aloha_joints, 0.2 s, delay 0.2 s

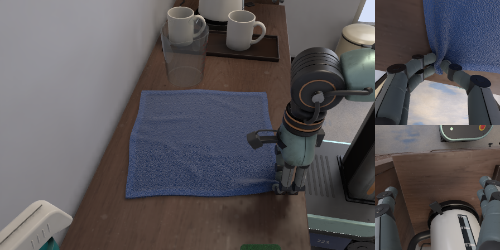R joints -14 0 124 0 -110 -90, 329 -238 906, 0 0 -100, 0 100 0, 126, tips 0 -75 146, 12 74 147, -12 74 147. L joints -19 47 94 44 -75 104, 326 485 822, -1 4 -100, 18 -98 -4, 7, tips 0 14 145, 12 -10 147, -12 -11 147. Torso joints 827. Camera 444 859 1323, 12 -70 -71, -99 -17 0
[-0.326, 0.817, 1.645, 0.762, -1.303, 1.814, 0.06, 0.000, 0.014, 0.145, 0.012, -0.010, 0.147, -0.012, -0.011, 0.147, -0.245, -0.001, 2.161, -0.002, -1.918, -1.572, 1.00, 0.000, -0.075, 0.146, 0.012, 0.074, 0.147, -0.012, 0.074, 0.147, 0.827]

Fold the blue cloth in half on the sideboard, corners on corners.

[-0.317, 0.786, 1.653, 0.716, -1.325, 1.820, 0.01, 0.000, 0.015, 0.145, 0.012, -0.007, 0.147, -0.012, -0.002, 0.147, -0.243, -0.002, 2.162, -0.003, -1.919, -1.572, 1.00, 0.000, -0.075, 0.146, 0.012, 0.074, 0.147, -0.012, 0.074, 0.147, 0.827]
